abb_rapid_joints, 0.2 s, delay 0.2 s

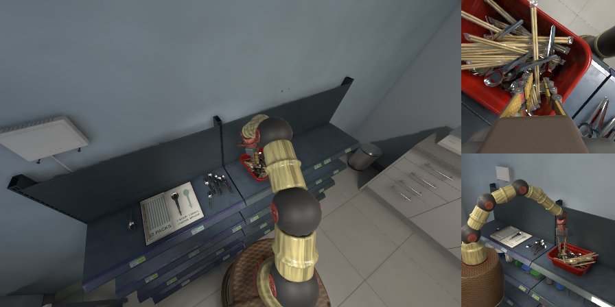R joints 5 36 30 69 -19 53 130, 671 -127 104, -14 -25 -96, -84 54 -2, 24. Torso joints 448. Base. Camera 57 175 957, 65 -13 -75, -20 -98 0
MoveAbsJ [5.1,35.9,29.5,69.3,-18.6,53.3,130.3], vmax, fine, tool0;
g_MoveTo 24.3;
Set_torso [447.5];
Set_base [0.0,0.0,0.0];

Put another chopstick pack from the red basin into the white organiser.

MoveAbsJ [5.1,39.2,29.9,67.4,-18.7,52.5,131.0], vmax, fine, tool0;
Set_base [-0.1,-0.2,0.0];
